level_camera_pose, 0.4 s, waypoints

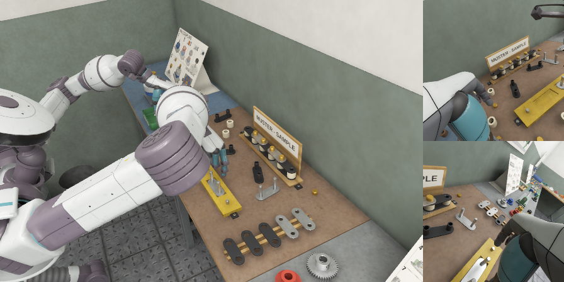R -67 720 864, -2 100 2, 64 3 -77, 55, tips 22 7 153, 22 108 155, 9 55 84. L -235 675 1166, 5 97 -23, -98 0 -21, 54, tips 21 -7 154, 22 -107 155, 9 -55 92. Base. Camera 1693, -6 58 81, 99 10 0
R483680466498600502564503423055t500500500i500500500m500500500 L441669541505597477402500479054t500500500i500500500m500500500 B500500500

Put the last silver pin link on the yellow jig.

R488672450497599510591507459053t500501500i499500500m500499509 L468673516504599485405499469058t500502500i500496500m500500501
